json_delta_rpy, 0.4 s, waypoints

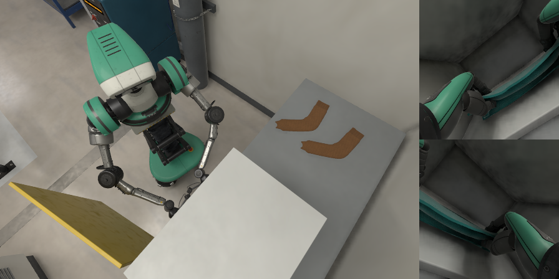R 741 -146 850, 70 10 -70, 69 11 71, 6, tips 17 34 125, 24 55 127, 6 55 126, -13 52 122, -28 53 109. L 699 43 849, 71 8 -70, -70 -8 -71, 5, tips 16 -34 125, 19 -54 127, 5 -53 126, -13 -51 121, -28 -53 109. Base. Camera 772 -37 1993, -35 20 -91, 58 81 -5

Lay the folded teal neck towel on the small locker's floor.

{"right": {"position": {"x": -4.2, "y": -1.9, "z": -7.2}, "rotation": {"roll": -1.2, "pitch": 9.5, "yaw": -0.1}, "grip": 0.17, "thumb": {"thumb_x": -2.7, "thumb_y": -4.2, "thumb_z": -1.3}, "index": {"index_x": -4.8, "index_y": 10.1, "index_z": -2.5}, "middle": {"middle_x": -2.5, "middle_y": 10.2, "middle_z": -1.5}, "ring": {"ring_x": 0.2, "ring_y": 12.1, "ring_z": 0.1}, "little": {"little_x": -0.4, "little_y": 11.8, "little_z": 0.0}}, "left": {"position": {"x": -5.0, "y": -1.5, "z": -7.9}, "rotation": {"roll": -1.3, "pitch": 9.5, "yaw": 0.0}, "grip": 0.15, "thumb": {"thumb_x": -0.9, "thumb_y": 2.3, "thumb_z": -1.3}, "index": {"index_x": 3.4, "index_y": -11.2, "index_z": -2.5}, "middle": {"middle_x": -1.6, "middle_y": -12.2, "middle_z": -1.4}, "ring": {"ring_x": 0.2, "ring_y": -12.2, "ring_z": 0.0}, "little": {"little_x": -0.6, "little_y": -11.2, "little_z": 0.0}}}
